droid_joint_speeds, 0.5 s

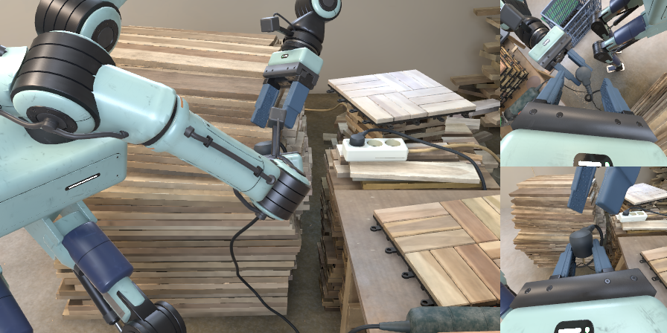R joints -30 79 11 63 40 63 48, 186 331 644, -67 66 -33, 67 73 10, 33. L joints 102 22 57 111 12 64 12, 169 367 708, 13 -69 -71, -92 18 -34, 69. Torso joints 145. Camera 740 -318 1112, -59 65 -49, 74 67 0

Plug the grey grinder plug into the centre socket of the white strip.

[0.00, 0.00, 0.00, 0.00, 0.00, 0.00, 0.00, 0.75, -0.11, 0.05, -0.04, 0.12, -0.03, -0.20, 0.06, 0.56, 0.000]
